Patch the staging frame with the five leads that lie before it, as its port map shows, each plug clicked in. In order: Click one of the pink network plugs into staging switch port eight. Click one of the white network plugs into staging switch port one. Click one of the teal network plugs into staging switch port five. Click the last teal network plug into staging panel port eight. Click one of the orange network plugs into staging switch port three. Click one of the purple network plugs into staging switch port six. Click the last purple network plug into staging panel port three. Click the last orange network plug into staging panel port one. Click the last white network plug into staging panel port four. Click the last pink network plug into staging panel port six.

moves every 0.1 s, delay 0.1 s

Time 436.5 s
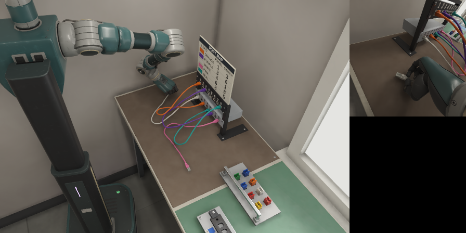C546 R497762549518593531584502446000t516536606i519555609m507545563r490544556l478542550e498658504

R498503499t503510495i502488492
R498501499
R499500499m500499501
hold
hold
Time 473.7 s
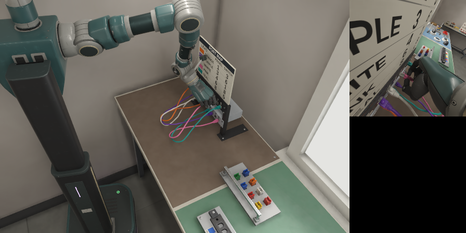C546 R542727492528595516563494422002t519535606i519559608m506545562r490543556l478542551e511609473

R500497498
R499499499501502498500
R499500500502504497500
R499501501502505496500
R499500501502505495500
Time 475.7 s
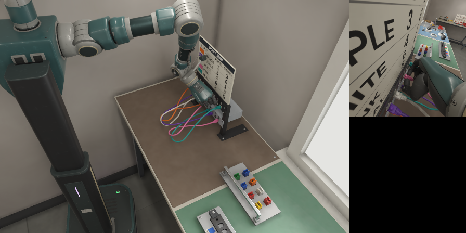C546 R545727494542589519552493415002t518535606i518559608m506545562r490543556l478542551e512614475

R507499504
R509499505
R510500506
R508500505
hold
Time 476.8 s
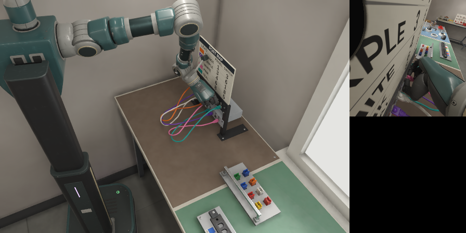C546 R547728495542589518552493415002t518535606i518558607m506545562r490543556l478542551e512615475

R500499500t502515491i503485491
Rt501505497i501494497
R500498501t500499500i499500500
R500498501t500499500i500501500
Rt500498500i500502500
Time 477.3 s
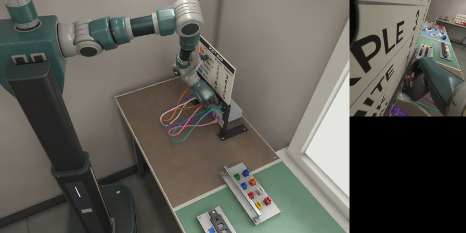C546 R547727495542589519552493415003t518534606i518559608m506545562r490543556l478542551e512614475

Rt500497500i500502500
Ri500502500
hold
R499499500t500498501i499502501
R496499498501500500500i499502501
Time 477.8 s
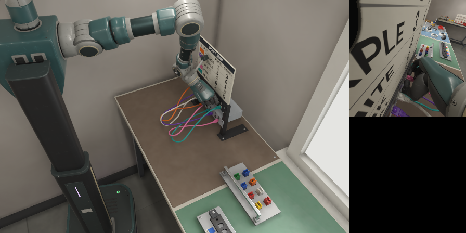C546 R547727495542589519552493415006t518532606i518561607m506545562r490543556l478542551e512614475

R493500496502500500500t500498501i499502501e501500494
R491500494503500500500t500498501i500501500e500499496
R490500494503500501500t500500501m500499502r500499502l500499501e500498497
R490500493503500501500t500501500m500498507l500499503
R491500495503500501500m500498507r500498506l500499503
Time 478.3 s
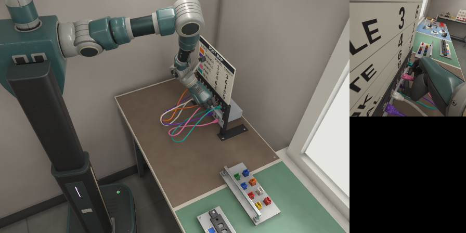C546 R543728493541588522552497415008t518531607i518563608m506544564r490542557l478541552e512613473

R494500497502500500500m500499507r500499504l501499505
Rm500500505
R499500499m500501503r500500502l500500503
Rt500502500i500497500m500501502r500499504l500499503
Rt500504500i501495500
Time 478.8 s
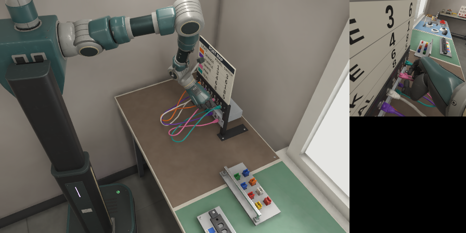C546 R542728491541588525552500415006t518532607i518562608m506543573r490540564l478539558e512612473

R499499500t500504500m500500501
Rt500502500i501495500
Rt500497500i500495500
Ri500495500
Rt500503498i500497498
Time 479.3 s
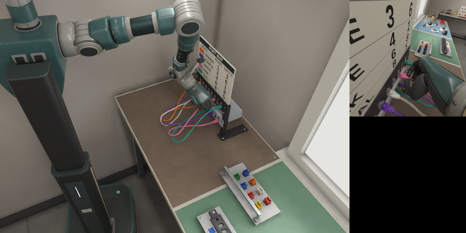C546 R542728492541588525552500415002t518532607i519555608m506543574r490540566l478539559e512612473

Rt501513493i502491493m500500498r500501498l501501498
Rt502519489i503485488m500500497r500500497
Rt503521487i504482487m500500497r500500497l501500497
Rm500500497r500500497l500500497
R501498501i504481487m500500497r500500497
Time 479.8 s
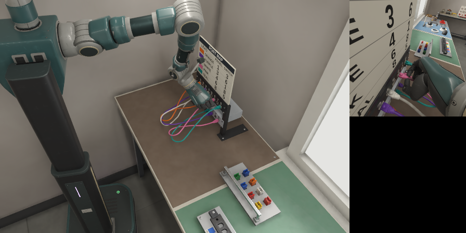C546 R542728491541588525552500415000t518536606i519554607m506543571r490540562l479539557e512612473

R503497502t502521487i504481486m500500497r500500497l500501498
R505497503t503521487m500500497r500500497l501501498
R507498504
R509499505i504480485m500500497r500501498l500501498
R511499506
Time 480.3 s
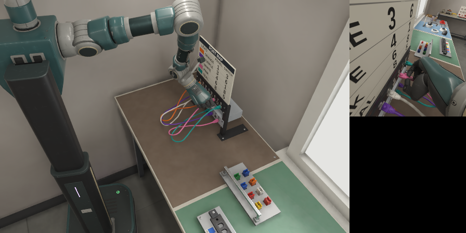C546 R542727492540588524552500415000t517536606i519555608m506544566r491540558l479540553e512612472

R512499507
R514499507m500501498r499501499l500501499
R515499507
R516499508
R517499509r500501499l500500499
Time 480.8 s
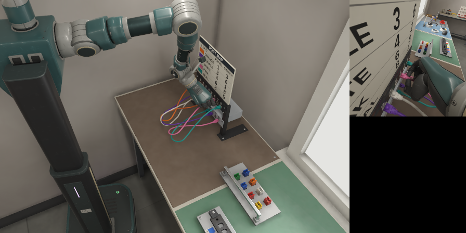C546 R543728492540588524552500415000t515536605i519555608m506545563r490542557l478542551e512613473

R519499509501499499500
R520499510
hold
hold
R517499508
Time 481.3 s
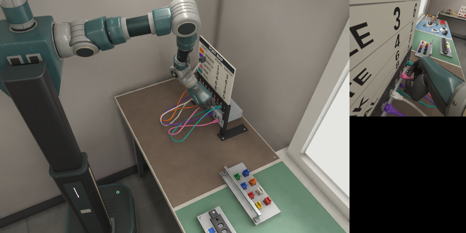C546 R543728492540588524552500415000t515536605i519555607m506545563r490542556l478542551e512613473

R514499506
R511499505
R508499504
R506499503
R504499502
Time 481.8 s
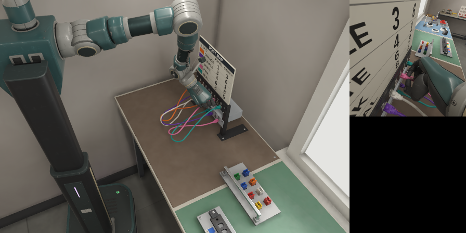C546 R543728492540588525552500415000t515536605i519554608m506545563r490542556l478542551e512613473

R501499500
R498499499
R496499498
R493499497
R493499496
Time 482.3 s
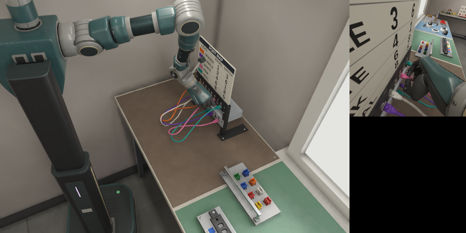C546 R543728492541588525552500415000t516536606i519554608m506545563r490542556l478542551e512612473

hold
hold
R498498499500500500500 B500500500
hold
hold
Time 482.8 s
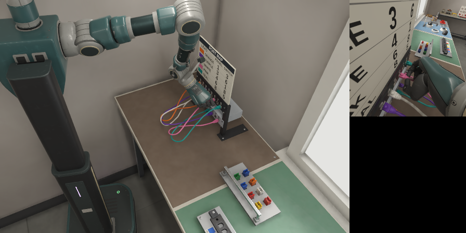C546 R542728492541588525552500415000t517536606i519554609m506545563r490542556l478542551e512612473

hold
R499499499500500500500
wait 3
Ri504480485
Rt502515491i502487490m500500503r500499502l500499501
Rt501503498i500500497m500500506r500499504l501499503
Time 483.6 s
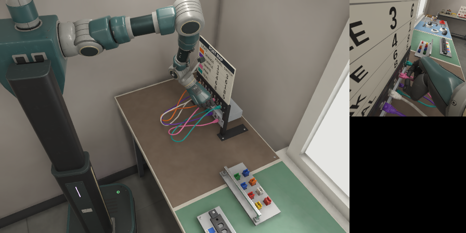C546 R542728492541588524552499415000t517536606i519554609m506545563r490542556l478542551e512612473

Rt501495501i499508499m500501508r500498508l501498507
Rt501494502i499509499m500500506l500499505
Rt500494502i498508501m500500502
Rt500498500i499502501m500499503r500500502l500500502
R499500500t500500499r500500502
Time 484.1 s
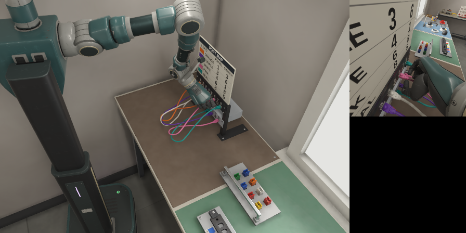C546 R542727492541588525552500415009t518530608i518564608m507544571r490540564l478540557e512612473

R498498500i500499500
R494492497l501500501
R489486493
R481482489l500499501
R474480487500500501500t500497500i500503500
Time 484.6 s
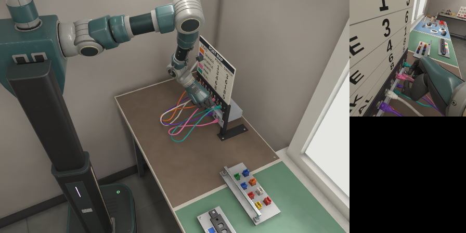C546 R540724490541588525552500415008t518530607i518564608m507544574r490540566l479540559e511609472

R466482485t499491500i499509500
R460485485499500502500t498489500i499513500
R460487486t499490500i499510499
R464489487499500502500t498494500
R469491488t500497500
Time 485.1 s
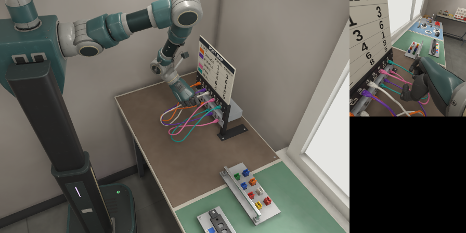C546 R520715482538589524553500415028t516518607i516577607m507544574r490540566l478539560e509601468

R475493491499500501500
R482495494
R488497496499500501500
R492498497
R495498498
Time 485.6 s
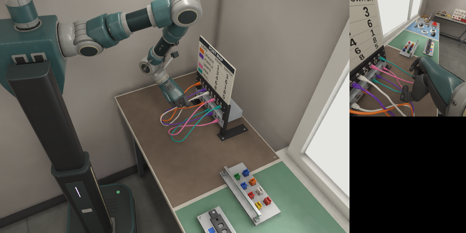C546 R512713479537590523553500415029t516517607i516577607m507544574r490540566l478539560e509601468

hold
hold
hold
hold
hold
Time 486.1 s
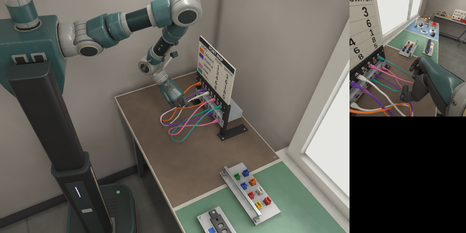C546 R511712479537590523553500415029t516517607i516577607m507544574r490540566l478539560e509601468

hold
hold
hold
hold
hold
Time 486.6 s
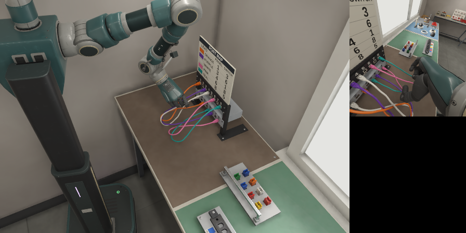C546 R511712479537590523553500415029t516517607i516577607m507544574r490540566l478539560e509601468

done
